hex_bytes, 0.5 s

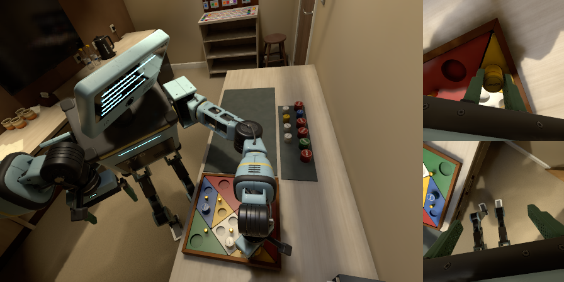R -369 494 271, 0 100 0, -87 0 -49, 110. L 17 705 209, 0 100 0, -74 0 -67, 31. Base. Camera 767, -12 70 70, 98 17 0

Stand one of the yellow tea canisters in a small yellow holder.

80080080080080080000080080087C800800800CDA800800800
